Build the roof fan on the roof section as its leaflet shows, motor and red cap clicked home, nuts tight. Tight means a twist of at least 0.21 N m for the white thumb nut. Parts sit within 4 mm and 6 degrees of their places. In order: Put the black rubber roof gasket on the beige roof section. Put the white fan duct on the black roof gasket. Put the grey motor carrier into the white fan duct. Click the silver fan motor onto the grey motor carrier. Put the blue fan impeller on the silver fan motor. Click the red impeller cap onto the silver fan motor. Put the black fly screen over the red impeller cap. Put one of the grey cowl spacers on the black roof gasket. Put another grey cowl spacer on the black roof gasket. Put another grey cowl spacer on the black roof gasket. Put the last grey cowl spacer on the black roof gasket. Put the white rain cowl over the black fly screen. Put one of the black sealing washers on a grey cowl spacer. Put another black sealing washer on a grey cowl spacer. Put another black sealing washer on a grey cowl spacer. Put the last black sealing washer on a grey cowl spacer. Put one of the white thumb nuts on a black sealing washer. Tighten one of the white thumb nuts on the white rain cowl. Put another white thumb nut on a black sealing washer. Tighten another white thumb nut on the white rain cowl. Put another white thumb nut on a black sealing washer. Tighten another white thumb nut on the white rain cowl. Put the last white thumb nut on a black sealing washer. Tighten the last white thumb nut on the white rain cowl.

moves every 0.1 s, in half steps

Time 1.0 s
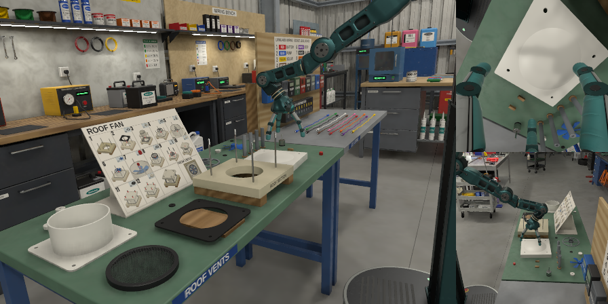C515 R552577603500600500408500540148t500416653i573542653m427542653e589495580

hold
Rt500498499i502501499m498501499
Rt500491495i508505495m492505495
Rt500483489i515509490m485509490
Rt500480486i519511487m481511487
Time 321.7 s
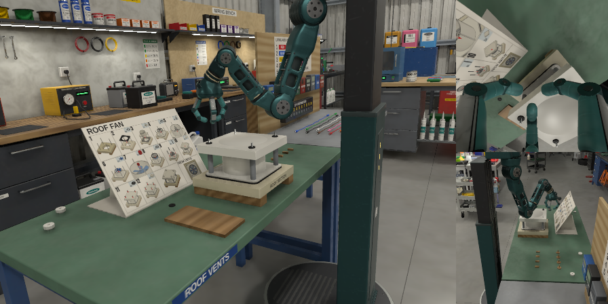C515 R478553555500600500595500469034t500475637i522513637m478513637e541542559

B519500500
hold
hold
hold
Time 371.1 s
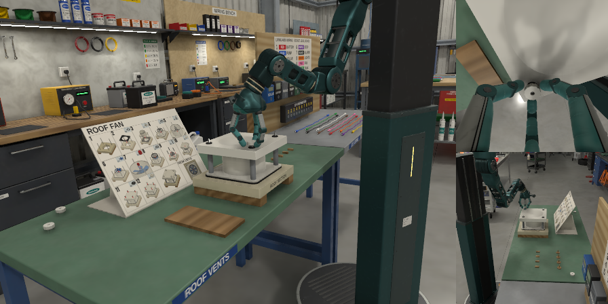C515 R513560499501600501598499517033t500475652i521512651m479512651e579520540

R500500502498426502500t500503501i496498501m502499501
R500500500498468502500i493496501
R500502500500526500500t500505500i497498501m503498501
R500502500500578498500t500505500i501500500m504498500
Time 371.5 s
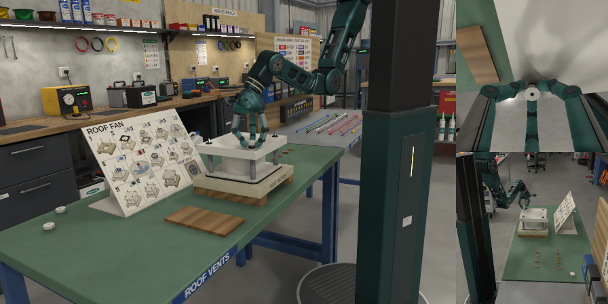C515 R512560499500600500597500523027t500479653i519511653m480512653e580521542

R500500498500602498500t500508497i490494495m510494496
R500500500500608500500t500518491i477486486m522487487
R500500500502608500500t500525485i468481478m529483479
R500498500502608500500t500523487i470483480m527484481
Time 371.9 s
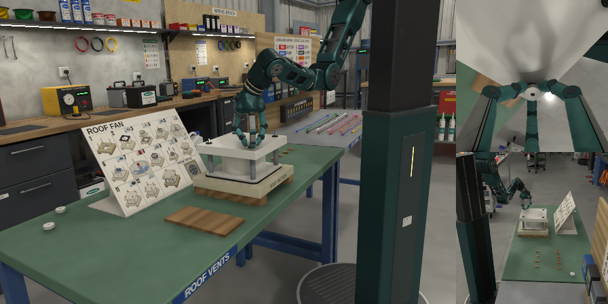C515 R512560499501600500584499446023t500482652i517510652m483510652e576516534

R500498498502608500500t500522487i471483480
R500498498502604500500t500519490i475485484m523487485
R500498498502574500500t500508496i489493494m510494495
R500498498500532500500t500499500i500500501m500500501
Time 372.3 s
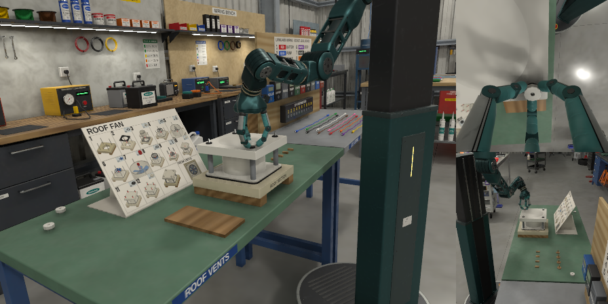C515 R513560499500600500536500407024t500480652i518510652m482510652e568508527

R498498498500474500500i501500500m499501500
R500498500500424498500t500499500i501501500m498501500
R500500500500398498500t500499499i501501499m498501499
R500500500500394500500t500496500i503502500m496502500
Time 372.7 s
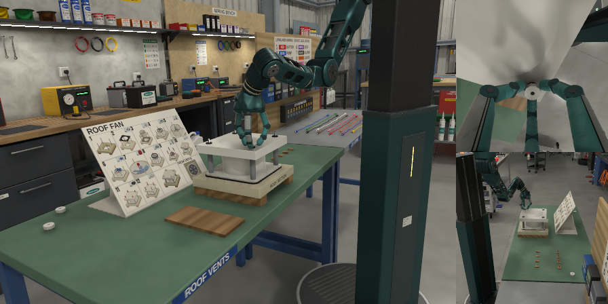C515 R512560499501600500574499433029t500478652i520512653m481511652e573513531

R500500500500394502500t500495499i504502499m495503500
R502500502498394500500t500495501i503502500m497502501
R502500502498394500500
R500500502500396502500t500500501i499500501
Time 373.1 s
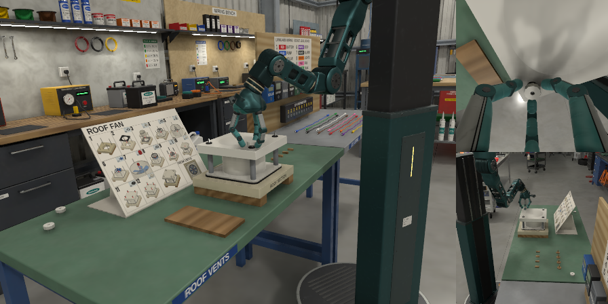C515 R513560499501600500600499508038t500473653i524514652m477514652e579520540

R500500502500426502500t500505500i494497500m504498500
R500500502498470500500t500506500i491495500m505497500
R500502500500526500500t500506500i495497500
R500502500500576500500t500505500m505497500
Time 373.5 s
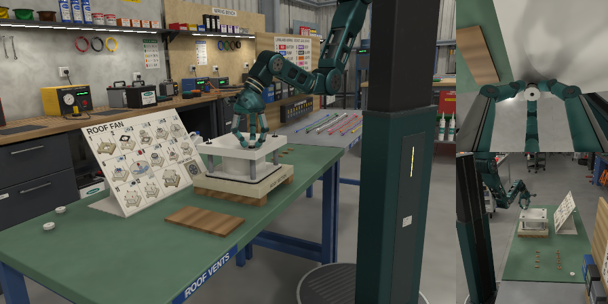C515 R512560499500600501597500524028t500479653i518511653m480512653e580521542

R500500498500602500500t500504499i495497498m505497498
R500500498500608500500t500514493i481489489m518489490
R500500498500610500500t500523487i470483480m529484481
R500500498500610500500t500523487i470483479m529484480
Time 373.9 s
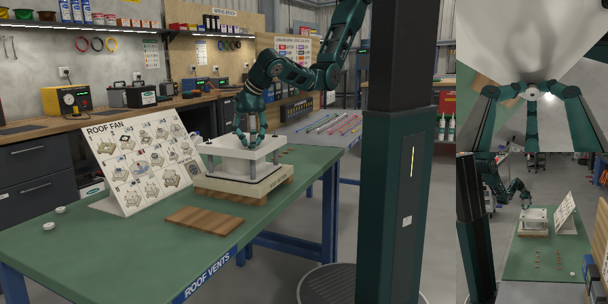C515 R513560499501600499590499455024t500481652i517510652m482511652e576517535

R498498498502610500500
R498498498502606500500t500519490i474485483m526485484
R498498498502576500500t500508497i488493495m511493495
R498498498502534500500t500499500i500500501m500500501
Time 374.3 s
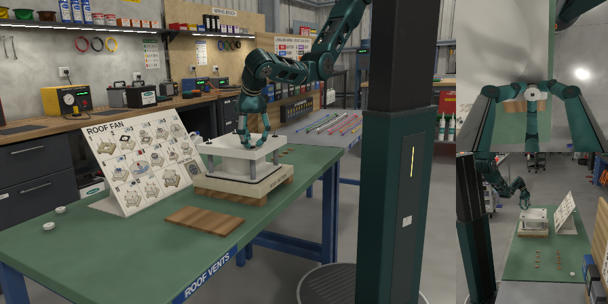C515 R513560499500600500536499407024t500480652i518510653m482511652e568508527

R498498498500476500500t500499500i501500500m499501500
R498500498500424500500t500499500i501501500m498501500
R500500500502400500500t500499499i501501499m498501499
R500500500500394500500t500496499i503502499m496503500
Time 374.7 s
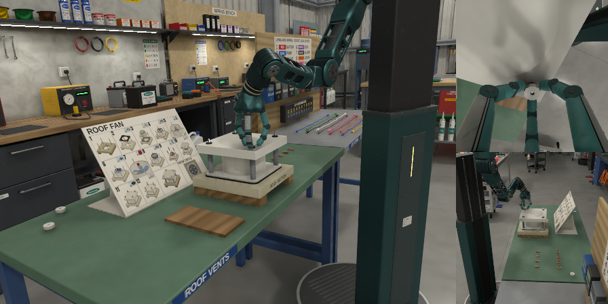C515 R513560499501600500581499441030t500477652i520512653m480512652e573513531

R500500500500392500500t500495499i504502499
R500500502500394502500t500495500
R499500504500394502500t500498501
R500500502500396500500i499499500m501499500
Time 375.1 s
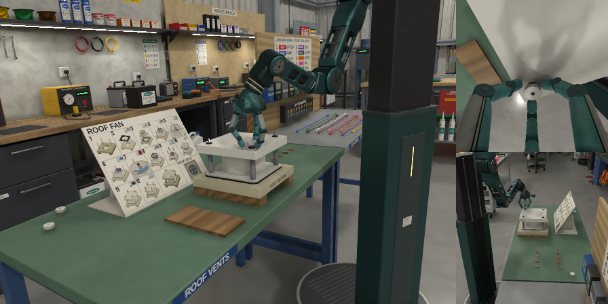C515 R512560499500600501598499518038t500472652i524514652m477513652e579520540

R500500502498428500500t500506500i494496500m504498500
R500500502498470502500t500510500i492495500
R502502502500526500500t500505500i496498500m504498500
R502500500500576498500t500504500i501500500m504498500
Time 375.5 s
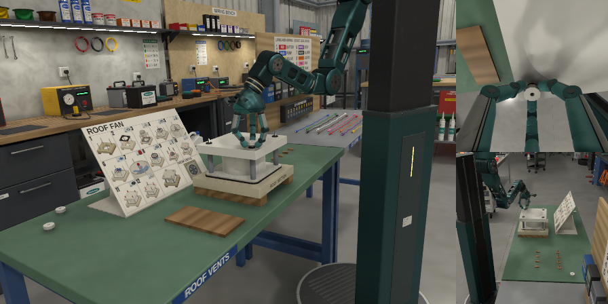C515 R512560499500600500597499523028t500479653i519511653m479512653e580521542

R502500498500602500500t500507496i490494495m510494495
R500500498500608500500t500519491i476486486m522487487
R500500500502606500500t500527484i467481476m531482477
R498498500502608500500t500527484i467481476m531482477
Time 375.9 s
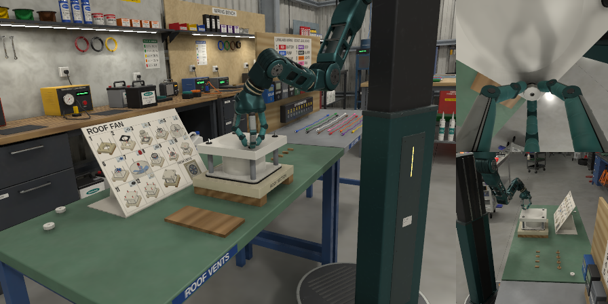C515 R513560499500600500584499446022t500481652i517510652m483510651e576517535

R498498500500608500500
R498498498500604500500t500523487i472483481m527484482
R498496500502574500500t500510496i487492494m512493494
R498498500502532500500t500499500i500500501m499500500
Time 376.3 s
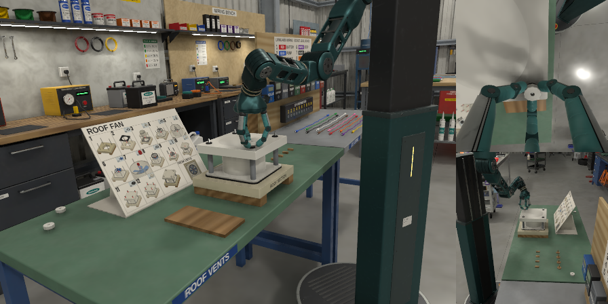C515 R513560499500600500536500407023t500480652i518510652m483510651e568508527

R498498500500474498500i501500500
R500498500498422498500t500498500i501500500m498501500
R500500500498398500500t500499500i501501499m498501500
R500500500500394500500t500497500i502501499m497502500
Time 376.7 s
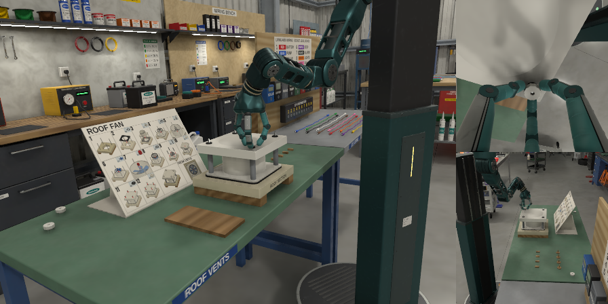C515 R512560499501600500581499441029t500478652i520512652m480511652e573513531

R500500500500394502500t500497499i502501499
R500500500500394502500m499501500
R502502502500392500500t500499500
R500500502498396500500i501501500m499500500
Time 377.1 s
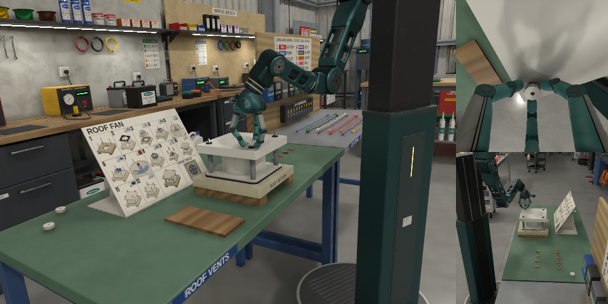C515 R513560499501600501598499518033t500475652i522513652m479512652e579520540

R500500502498430502500t500499501m499501501
R500500502t500498501i501501501m498501501
R500500500500496500500
R500500500
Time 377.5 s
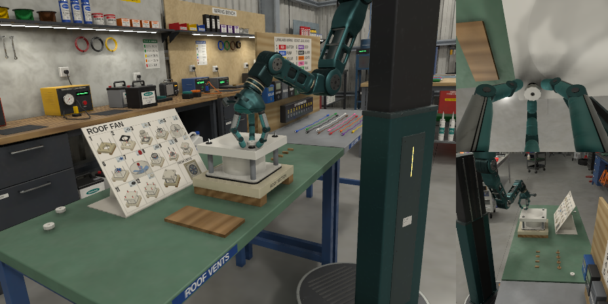C515 R512560499500600500592500538037t500473653i523513653m477513652e580522543

Rt500502500i499499500m501499500
R500500502500498500500t500505500i495497500m504497500
R500500502500496500500t500505500
R502500500500530498500t500505500i495497500m504497500
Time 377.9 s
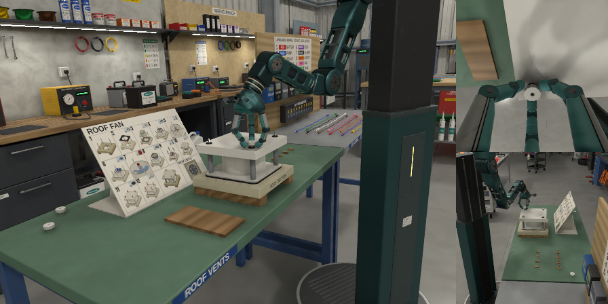C515 R512560499500600500593500537029t500478653i519511653m480512653e580522543

R502500500500576498500t500505500i495497500m501500500
R500500498500600500500t500506498i493496497m508496497
R500500498500606500500t500516492i480489488m521488488
R500500498500608500500t500524485i470483477m531482478
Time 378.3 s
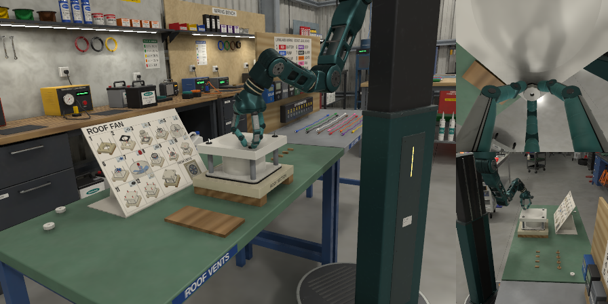C515 R513560499501600499593499464023t500480652i517510652m482510652e578518537

R498498498502608500500t500522487i472484480m529484480
R498498498502608500500t500522487i471484479m529483480
R498496498502604500500t500520489i473485482m527485483
R498496498502574500500t500509496i488493494m512493494
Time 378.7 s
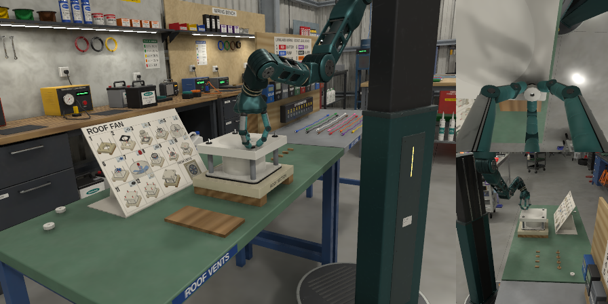C515 R513561499500600500548500412022t500481651i517510652m482510652e570509528

R498496500500532500500t500499500i500500501m499500500
R498496500498474500500t500499500i501500500
R498498498498422498500t500499500i501500500m498501500
R500500498500398498500t500498500i501500499m498501500
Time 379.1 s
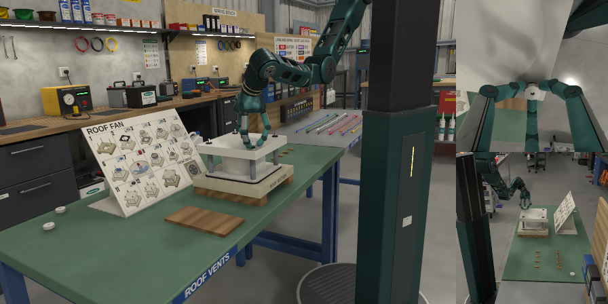C515 R512560499501600500559499419027t500478652i520511653m481511652e571511529

R500500500500394500500t500497500i502501499m496502500
R500500500500392502500t500497499i502501499m497501500
R500500502500392502500i502501499
R502500502500394500500t500499500
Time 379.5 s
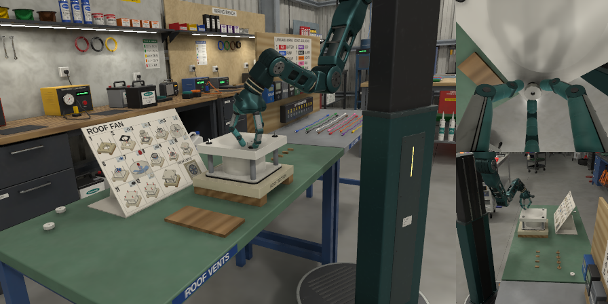C515 R512560499501600501600499498034t500475651i522513652m478513652e578519538

R502500502498398500500t500499501i500500501
R500500502498428502500t500505501i497498501m503498501
R498500502500468502500t500503501
R500502500500524500500t500504500i496497500
